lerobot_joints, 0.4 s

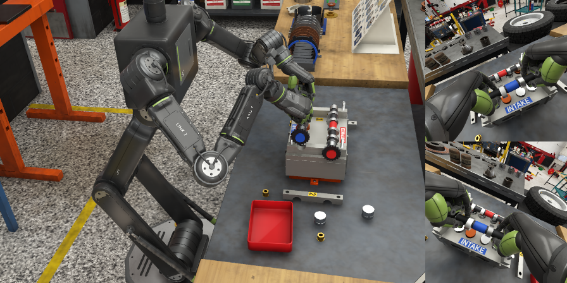R joints 43 26 -45 123 31 -93 65, 464 -47 175, 1 31 -95, 100 1 2, 0, tips 16 43 120, 15 68 124, 7 45 62, -10 43 56, -22 42 51. L joints 43 27 -44 123 31 -93 65, 462 46 180, 1 -33 -94, -100 2 -2, 1, tips 15 -42 120, 15 -71 124, 6 -45 63, -10 -42 56, -22 -41 51. Torso joints 463. Base. Camera 559 -1371 1026, -23 79 -57, 97 22 -7
{"right_j1.pos": 42.9, "right_j2.pos": 26.4, "right_j3.pos": -44.6, "right_j4.pos": 122.6, "right_j5.pos": 30.6, "right_j6.pos": -92.8, "right_j7.pos": 64.7, "right_grip.pos": 0, "right_thumb_x.pos": 15.6, "right_thumb_y.pos": 43.3, "right_thumb_z.pos": 120.0, "right_index_x.pos": 14.8, "right_index_y.pos": 68.1, "right_index_z.pos": 124.1, "right_middle_x.pos": 6.8, "right_middle_y.pos": 45.2, "right_middle_z.pos": 62.3, "right_ring_x.pos": -10.1, "right_ring_y.pos": 42.7, "right_ring_z.pos": 55.7, "right_little_x.pos": -21.8, "right_little_y.pos": 41.5, "right_little_z.pos": 50.9, "left_j1.pos": 42.8, "left_j2.pos": 26.6, "left_j3.pos": -43.9, "left_j4.pos": 123.3, "left_j5.pos": 31.3, "left_j6.pos": -92.6, "left_j7.pos": 64.9, "left_grip.pos": 1, "left_thumb_x.pos": 15.0, "left_thumb_y.pos": -41.9, "left_thumb_z.pos": 120.4, "left_index_x.pos": 14.7, "left_index_y.pos": -70.5, "left_index_z.pos": 124.2, "left_middle_x.pos": 6.4, "left_middle_y.pos": -44.7, "left_middle_z.pos": 63.2, "left_ring_x.pos": -10.2, "left_ring_y.pos": -42.5, "left_ring_z.pos": 56.4, "left_little_x.pos": -21.8, "left_little_y.pos": -41.4, "left_little_z.pos": 51.3, "t1.pos": 462.9, "forward.pos": 0.0, "left.pos": 0.0, "turn_left.pos": 0.0}

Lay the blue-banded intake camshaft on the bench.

{"right_j1.pos": 38.1, "right_j2.pos": 27.2, "right_j3.pos": -47.1, "right_j4.pos": 135.1, "right_j5.pos": 29.7, "right_j6.pos": -102.7, "right_j7.pos": 71.6, "right_grip.pos": 0, "right_thumb_x.pos": 22.0, "right_thumb_y.pos": 78.5, "right_thumb_z.pos": 95.3, "right_index_x.pos": 28.5, "right_index_y.pos": 11.9, "right_index_z.pos": 84.5, "right_middle_x.pos": 6.8, "right_middle_y.pos": 45.2, "right_middle_z.pos": 62.2, "right_ring_x.pos": -10.2, "right_ring_y.pos": 42.8, "right_ring_z.pos": 55.6, "right_little_x.pos": -21.4, "right_little_y.pos": 41.5, "right_little_z.pos": 50.9, "left_j1.pos": 35.8, "left_j2.pos": 29.7, "left_j3.pos": -45.8, "left_j4.pos": 136.1, "left_j5.pos": 30.4, "left_j6.pos": -97.7, "left_j7.pos": 72.4, "left_grip.pos": 0, "left_thumb_x.pos": 23.0, "left_thumb_y.pos": -78.9, "left_thumb_z.pos": 95.4, "left_index_x.pos": 29.1, "left_index_y.pos": -12.3, "left_index_z.pos": 84.2, "left_middle_x.pos": 6.4, "left_middle_y.pos": -44.7, "left_middle_z.pos": 62.2, "left_ring_x.pos": -10.2, "left_ring_y.pos": -43.0, "left_ring_z.pos": 55.8, "left_little_x.pos": -21.2, "left_little_y.pos": -41.0, "left_little_z.pos": 51.6, "t1.pos": 462.6, "forward.pos": -0.4, "left.pos": 0.0, "turn_left.pos": 0.0}
